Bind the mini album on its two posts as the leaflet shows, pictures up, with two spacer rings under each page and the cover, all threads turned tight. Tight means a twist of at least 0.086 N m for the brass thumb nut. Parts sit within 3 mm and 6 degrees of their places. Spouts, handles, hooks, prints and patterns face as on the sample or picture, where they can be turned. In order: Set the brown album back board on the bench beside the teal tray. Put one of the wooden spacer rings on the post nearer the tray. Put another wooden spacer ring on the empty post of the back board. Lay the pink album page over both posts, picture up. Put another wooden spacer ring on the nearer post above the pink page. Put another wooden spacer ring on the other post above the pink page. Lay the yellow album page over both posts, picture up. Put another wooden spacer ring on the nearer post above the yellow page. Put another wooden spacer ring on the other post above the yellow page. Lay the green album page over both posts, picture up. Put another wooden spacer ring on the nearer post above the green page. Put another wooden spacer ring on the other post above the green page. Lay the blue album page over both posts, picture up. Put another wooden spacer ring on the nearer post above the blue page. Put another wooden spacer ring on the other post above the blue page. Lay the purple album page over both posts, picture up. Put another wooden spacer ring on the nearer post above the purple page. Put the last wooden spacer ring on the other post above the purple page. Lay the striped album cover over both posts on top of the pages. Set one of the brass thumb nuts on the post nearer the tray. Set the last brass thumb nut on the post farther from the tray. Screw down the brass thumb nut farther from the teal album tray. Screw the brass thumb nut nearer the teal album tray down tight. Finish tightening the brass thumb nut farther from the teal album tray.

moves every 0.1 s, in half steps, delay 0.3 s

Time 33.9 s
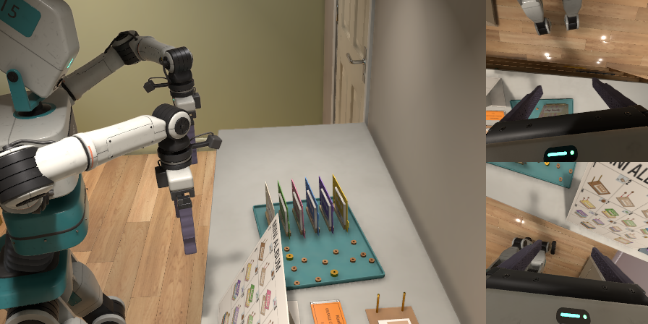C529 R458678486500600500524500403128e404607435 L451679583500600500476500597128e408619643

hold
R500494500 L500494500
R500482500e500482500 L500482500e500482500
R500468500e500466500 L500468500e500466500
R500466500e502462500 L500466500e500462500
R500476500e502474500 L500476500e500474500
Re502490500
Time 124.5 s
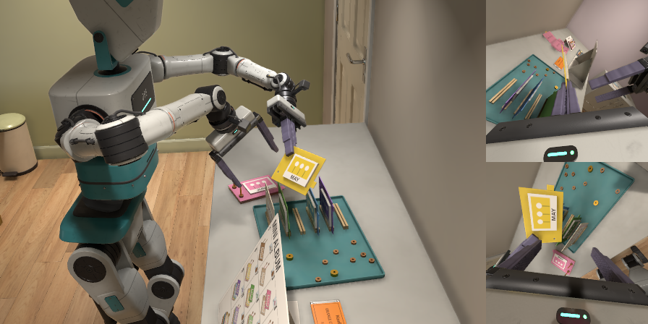C529 R501682562539587529428549451128e435615479 L522682576501541409439428466001e473651695

R512510503 L477522492494496515500
R504502500500500498500 L485520496495498509500
R500500500 L494512499
hold
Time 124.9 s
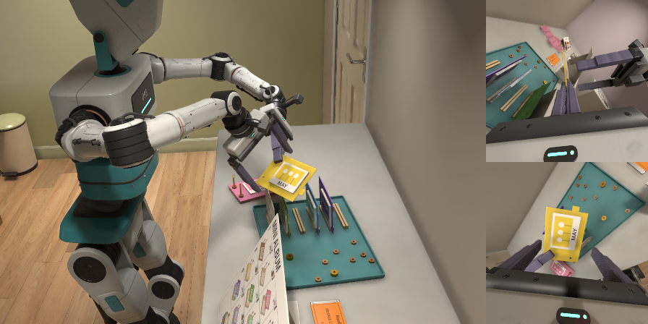C529 R510684559541587529435550443128e437618480 L514686573499533406456415470001e471656697

hold
hold
R505512506
R511524509500500502500
R515530510
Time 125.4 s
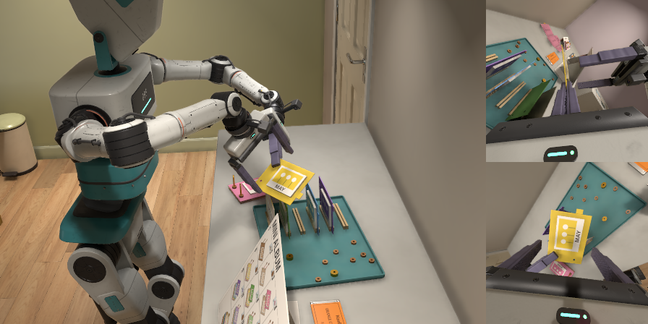C529 R510684559542586529435550443128e438618480 L513689573499532405459414471001e470659698

R515528508
R513526507
R509520507
R504510504
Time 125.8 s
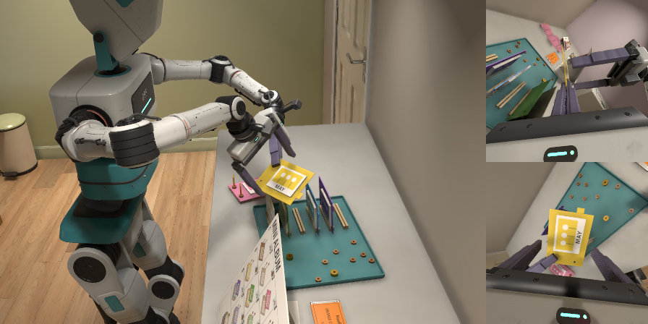C529 R512688561541587529435550443128e440619482 L513689573499532405458414471001e470659698

hold
R500500500
R500500500500500500478
hold
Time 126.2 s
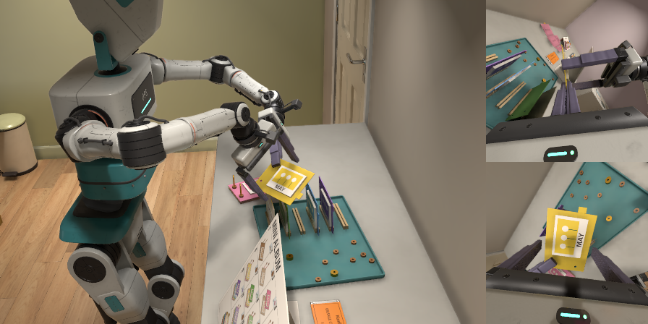C529 R514692562541587529435550443128e443621483 L513689573499532405458414471001e470659698

hold
hold
hold
hold
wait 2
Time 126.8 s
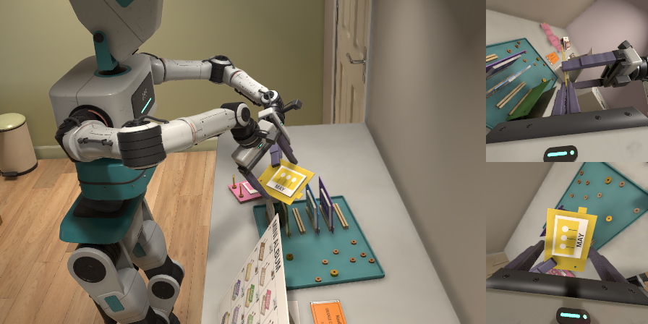C529 R514692562541587529435550443109e443621483 L513688573499532405458414471001e470659698

L500500500500500500521
hold
hold
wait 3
L499498508
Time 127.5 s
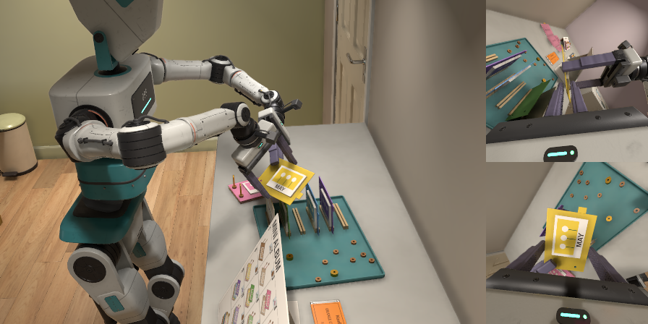C529 R514692562541587529435550443109e443621483 L513688573499532405458414471022e470659698

L500492522
L501484542
L501478564
L500476574
L500476570
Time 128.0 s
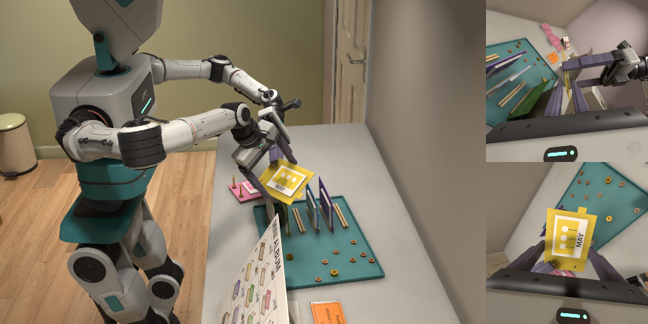C529 R514692562541587529435550443109e443621483 L513688575499532405458414471022e469659699

R499500508498498500500 L510480555502502500500
R496496521496496500500 L526482539504502496500
R494496539492490501500e523480530 L551484529505504487500
R492500553488482501500e535480546 L577484522508506481500
